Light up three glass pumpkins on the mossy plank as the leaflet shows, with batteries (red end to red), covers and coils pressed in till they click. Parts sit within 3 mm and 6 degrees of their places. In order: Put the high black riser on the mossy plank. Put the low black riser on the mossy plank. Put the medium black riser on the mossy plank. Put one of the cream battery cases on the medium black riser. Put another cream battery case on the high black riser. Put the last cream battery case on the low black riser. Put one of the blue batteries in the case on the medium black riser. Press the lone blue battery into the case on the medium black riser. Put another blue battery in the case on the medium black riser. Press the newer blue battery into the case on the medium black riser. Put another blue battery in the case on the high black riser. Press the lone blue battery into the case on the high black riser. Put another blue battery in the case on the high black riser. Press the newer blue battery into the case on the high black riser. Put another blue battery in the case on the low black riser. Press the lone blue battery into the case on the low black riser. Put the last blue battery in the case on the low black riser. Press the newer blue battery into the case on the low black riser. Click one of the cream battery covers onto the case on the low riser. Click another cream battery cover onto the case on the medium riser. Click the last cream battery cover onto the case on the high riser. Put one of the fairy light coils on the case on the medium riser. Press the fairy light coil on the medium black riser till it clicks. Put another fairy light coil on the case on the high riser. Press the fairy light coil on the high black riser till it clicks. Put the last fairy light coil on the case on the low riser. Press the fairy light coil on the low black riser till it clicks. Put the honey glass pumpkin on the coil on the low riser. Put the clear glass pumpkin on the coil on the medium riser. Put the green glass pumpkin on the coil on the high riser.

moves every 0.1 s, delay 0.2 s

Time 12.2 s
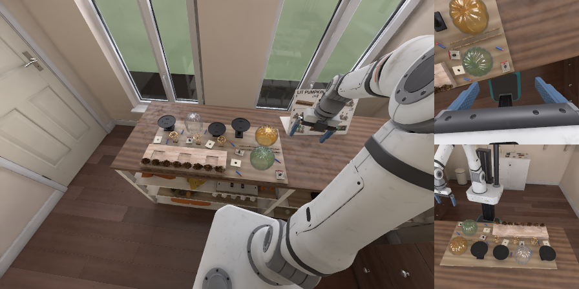C553 R599618353500600500595500470110e563514280 E518553

hold
B497500504
B489500514
B478499531
B467499548
R498499499 B458499562
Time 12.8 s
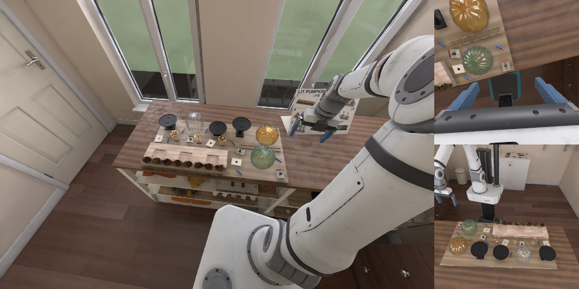C553 R599619352500600499595500470110e564514280 E518553

B452499578
B448498591
R499499499 B447498598
B448497601
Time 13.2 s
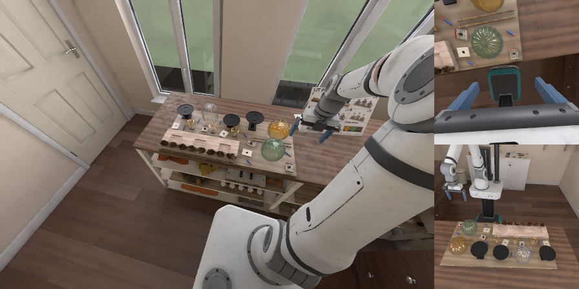C553 R598618353500600499595500470110e565514282 E518553

B454497601
B461497594
B469495580
B479494562
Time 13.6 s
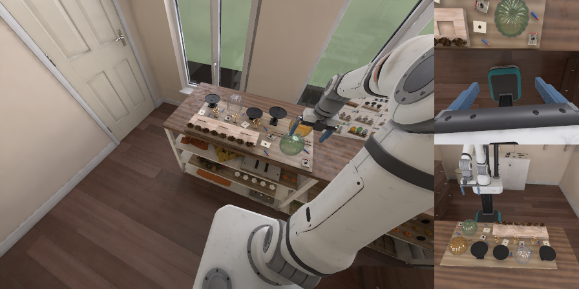C553 R598618353500600500595500470110e565514282 E518553

R502500500 B491495541
R501502503 B497493525
R503501501 B499492524
B500492533
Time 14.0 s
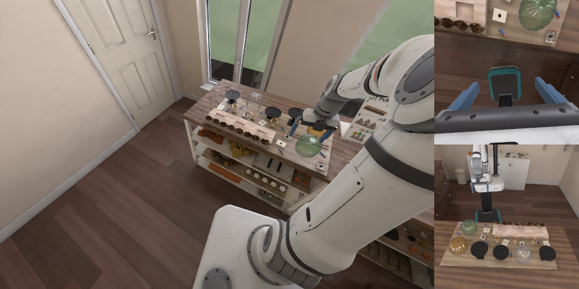C553 R599618353500600500595500470110e564514280 E518553

B501493544
B503493558
R500501500 B504494572
B504494586
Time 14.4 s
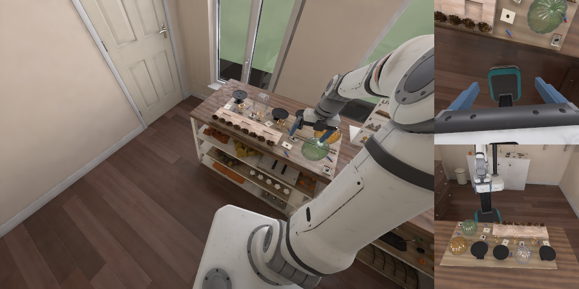C553 R599618353500600500595500470110e564514279 E518553

B505495600
R499500500 B506497609
R499500500500499500500 B506498617
R499500501 B506499622
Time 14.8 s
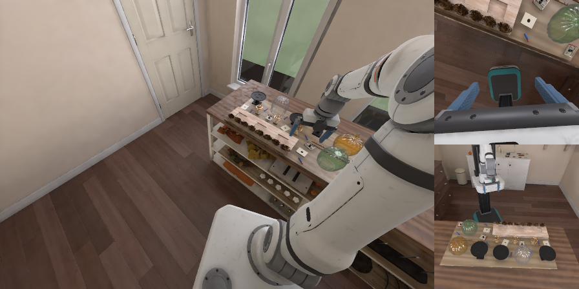C553 R598618353500600500595500470110e564514279 E518553

B506500625
B508504620
B507504618
B506503614
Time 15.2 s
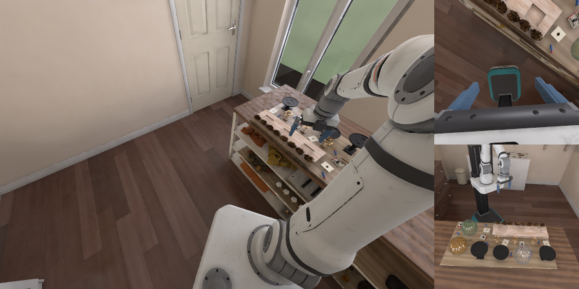C553 R598618353500600500596500471110e564514280 E518553

B507507601
B508510587
B504507576
R503498495 B503508564
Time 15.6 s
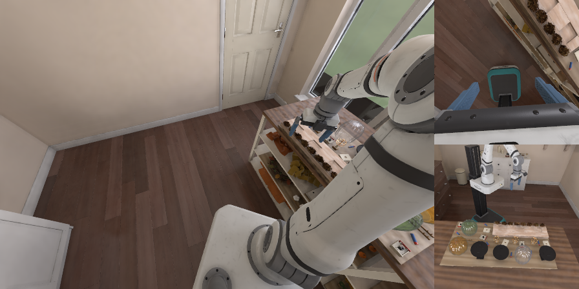C553 R598618353500600500596500471110e564514279 E518553

R501499498 B503513542
B501512528
R503499497500501500500 B500512519
B502513505
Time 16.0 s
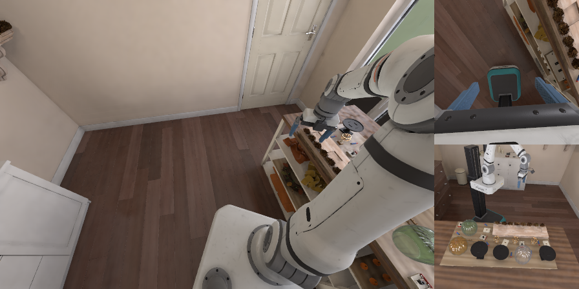C553 R599619352500600499596500471110e564514278 E518553

R500501501 B506513498
B514513488
B521512477
B528511466
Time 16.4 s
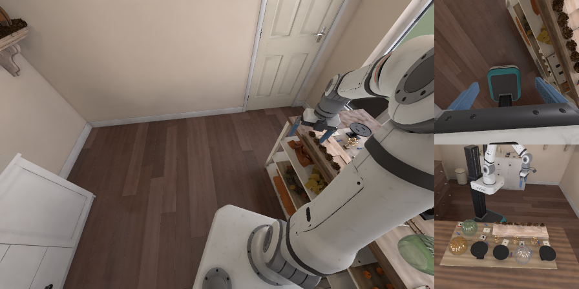C553 R599618353500600499595500470110e564514279 E518553

B533510456
R501500500 B539509446
B543507438
B547505432
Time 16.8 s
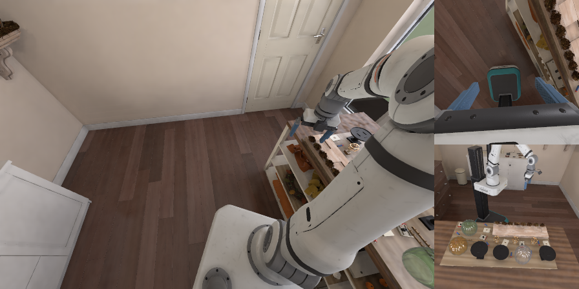C553 R599618353500600499595500470110e563514278 E518553

R501500500 B549503429
B550501426
B550499427
B549497429
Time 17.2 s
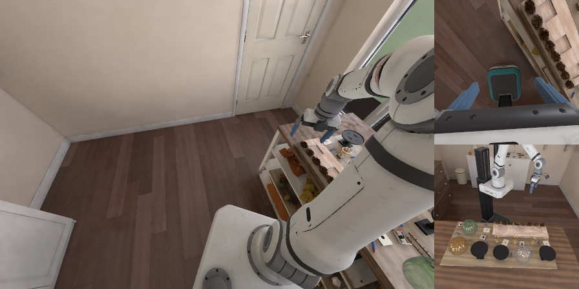C553 R599618352500600499595500470110e562514278 E518553

R500500500 B548495434
B544494441
B539493449
B534491460
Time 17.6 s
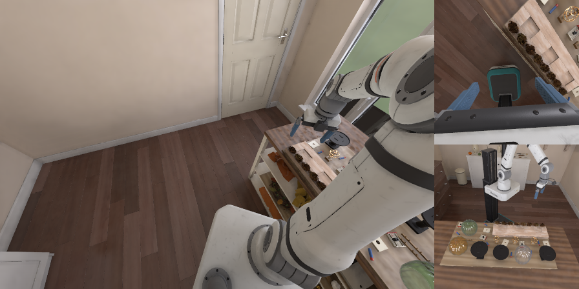C553 R599618352500600499595500470110e562514278 E518553

B528490474
R499500500 B520490487
R498499500 B513489500
hold
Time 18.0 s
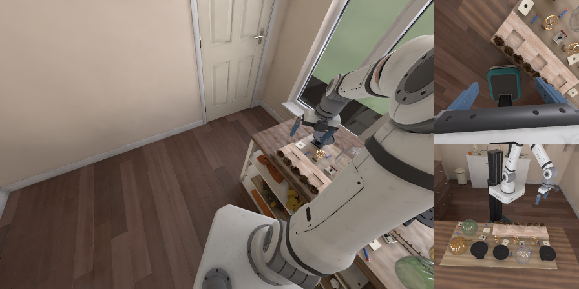C553 R599619352500600499595500470110e563514278 E518553

hold
hold
hold
hold
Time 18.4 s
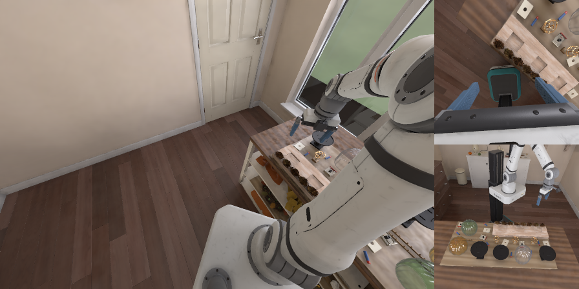C553 R599618353500600499595500470110e563514280 E518553

hold
hold
B500500500 E498500
E483499
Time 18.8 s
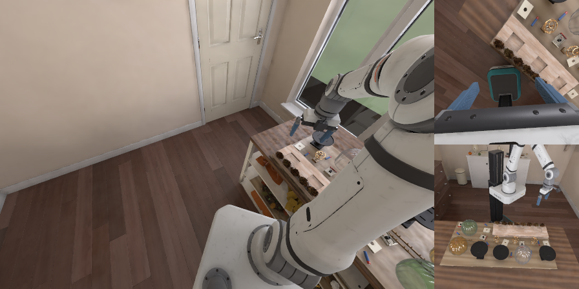C553 R599618353500600499595500470110e563514280 E518553

E456497
E421495
E389493
E367491
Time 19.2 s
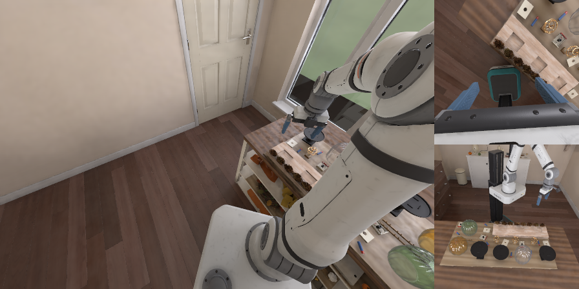C552 R587618361500600499598500479110e559514285 E512552

E359491
E365491
E385493
E416495
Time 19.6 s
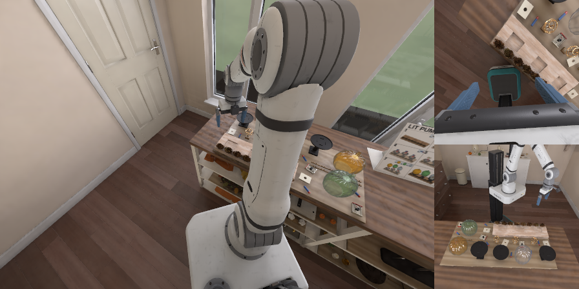C550 R509619385500600499594500533110e524514305 E481550

hold
hold
hold
hold
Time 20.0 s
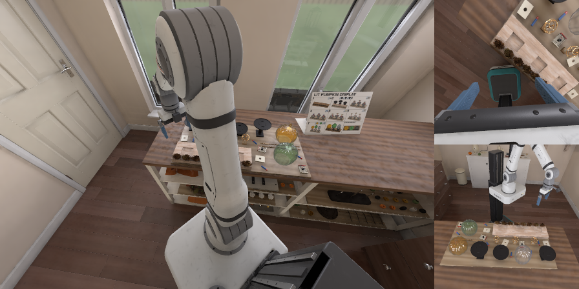C549 R456619377500600499577500563110e498515307 E461549

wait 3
B500500498
B500500490
B499500477
B499500459
R501500500 B499500442
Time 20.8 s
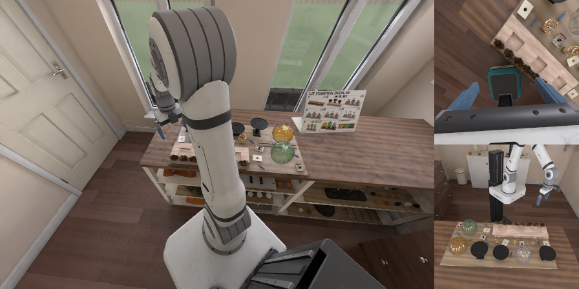C549 R454619376501600500577500564110e497515307 E460549

R501500501 B499499428
R501500501 B497499413
B497498403
R501500500 B498497395
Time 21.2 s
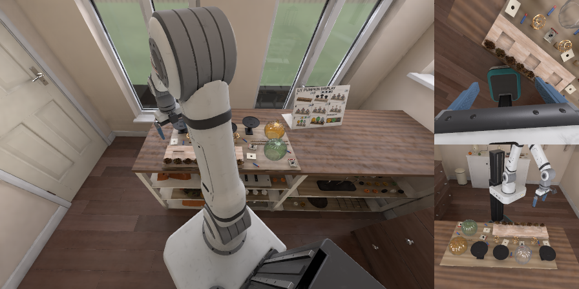C549 R454620376501600499577500564110e497515307 E460549

R501501502 B498496390
R500500500500501500500 B497497387
B499494390
B497493397
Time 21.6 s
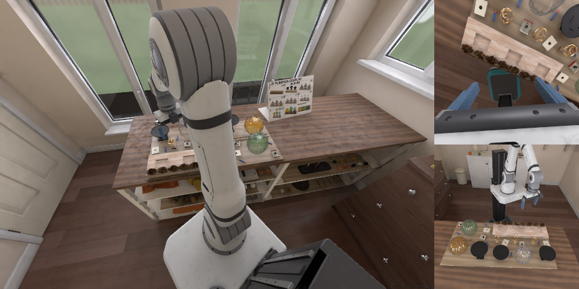C549 R455620376501600499577500564110e497515306 E460549

B494495406
B496491419
B497487437
B496489452
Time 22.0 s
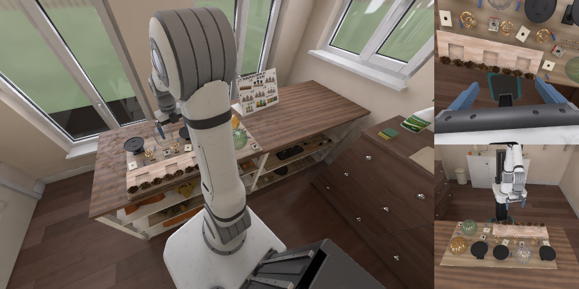C549 R455619376500600499577500564110e497515308 E460549

R498499496 B496489467
R499499497500499500500
hold
R499500499
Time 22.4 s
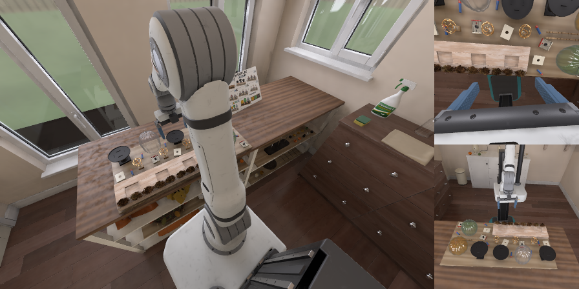C549 R455619376500600500577500564110e497515308 E460549

hold
hold
hold
hold
